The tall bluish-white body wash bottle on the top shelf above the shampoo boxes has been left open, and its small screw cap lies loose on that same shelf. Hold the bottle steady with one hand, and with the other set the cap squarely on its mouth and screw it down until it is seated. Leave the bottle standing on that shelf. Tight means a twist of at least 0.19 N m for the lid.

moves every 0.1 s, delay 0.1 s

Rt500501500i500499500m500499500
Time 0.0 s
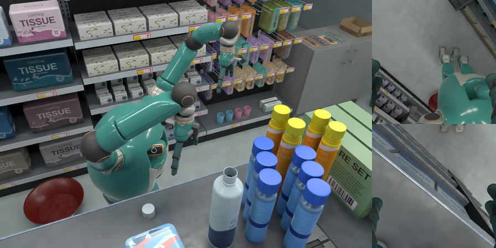C539 R500676426500600500539500592126t500425646i512574647m488574647e437655412 L543676540501600500461500408126t500575645i512426647m488426647e511655597

R500498498499500498500t500509500i500491500m500491500
R501494496498501495500t500512500i500488500m500488500
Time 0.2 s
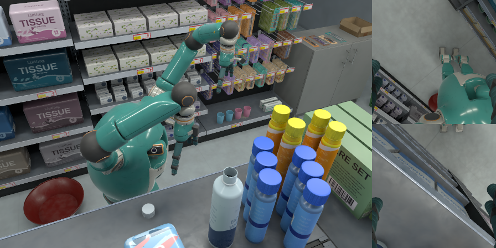C539 R500676426501600499539500592126t500428646i512571647m488571647e437655412 L543676540501600500461500408126t500575645i512426647m488426647e511655597

R501487492495503489500t500511499i500489499m500489499
R502480486492505482500t500506500i500501500m500501500e483503493
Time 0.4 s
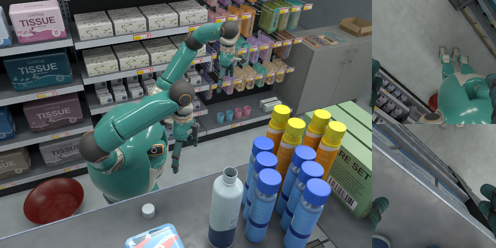C539 R501673424508600496540500591108t500437646i512562647m488562647e435655412 L543677540501600500461500408126t500575645i512426647m488426647e511655597

R502476482489505477500t500504502i500497501m500497501e482509486
R504476478487506475500t500498500i500496500m500496500e484514482
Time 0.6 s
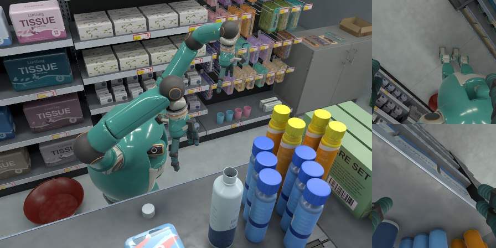C539 R502668421525596488544500590107t500439646i512563647m488563647e431657409 L543676540501600500461500408126t500575645i512426647m488426647e511655597

R505477475486507474500t500500499i500497499m500497499e486517480
R506480474485507474500t500502499i500498499m500498499e488520479
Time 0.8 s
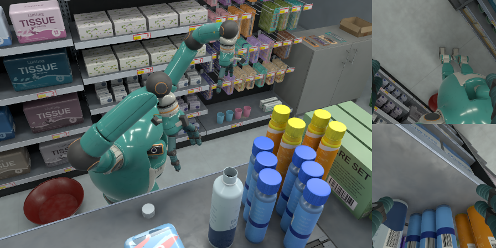C539 R503663415542588477549500587104t500438646i512559647m488559647e428660405 L543676540501600500461500408126t500575645i512426647m488426647e511655597

R506482472485506475500t500507501i500496501m500496501e487522480
R507485470484506475500t500517501i500487501m500487501e486524480
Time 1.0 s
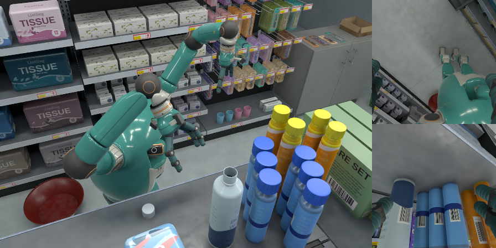C539 R505659409556575465553500585100t500441646i512558647m488558647e425665400 L543677540501600500461500408126t500575645i512426647m488426647e511655597

R508487468483506475500t500502500i500497500m500497500e487526480
R508488468482507475500t500495499i500504499m500504499e485525482
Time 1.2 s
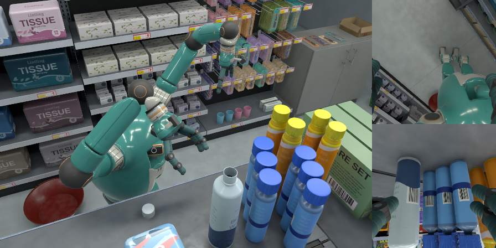C539 R507655402567559454557500582084t500450647i512551647m488551647e422670396 L543676540501600500461500408126t500575645i512426647m488426647e511655597

R508491468483507477500i500507499m500507499
R508491470484506479500
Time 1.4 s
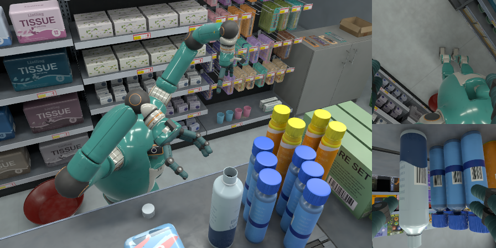C539 R509653394572540444562500579097t500442646i512556647m488556647e419675393 L543676540501600500461500408126t500575645i512426647m488426647e511655597

R507494476487504484500
R505496484490503489500
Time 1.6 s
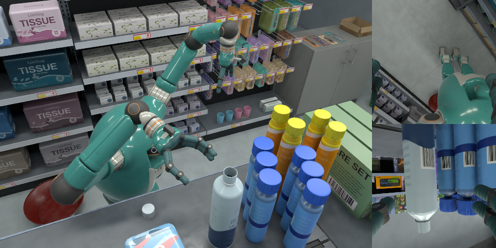C539 R510651389574524438564499577099t500441646i512558647m488558647e416679391 L543677540501600500461500408126t500575645i512426647m488426647e511655597

R502497492494502494500
hold
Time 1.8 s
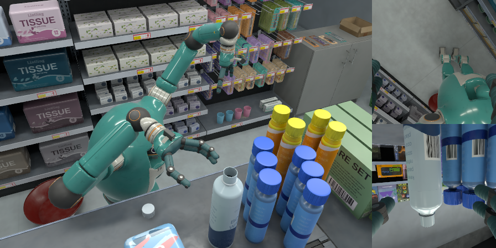C539 R511650387574517435566500576100t500441646i512558647m488558647e415681390 L543676540501600500461500408126t500575645i512426647m488426647e511655597

hold
hold
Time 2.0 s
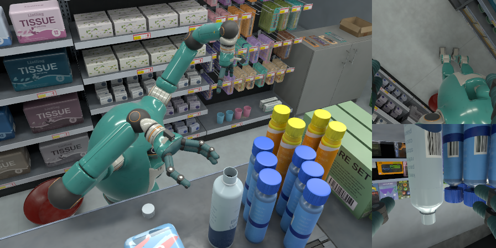C539 R511650387574517435566500575100t500441646i512558647m488558647e415681390 L543676540501600500461500408126t500575645i512426647m488426647e511655597

R501500498t500502500i500499500m500499500
R503499495t500506500i500495500m500495500
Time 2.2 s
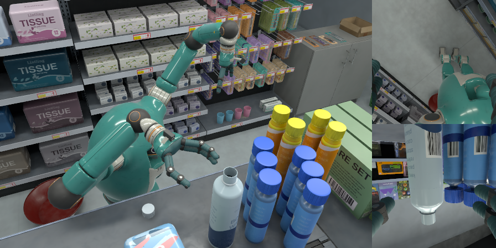C539 R511650386574517435566500575099t500441646i512558647m488558647e415681390 L543676540501600500461500408126t500575645i512426647m488426647e511655597

R505498489
R509497480i500495500m500495500
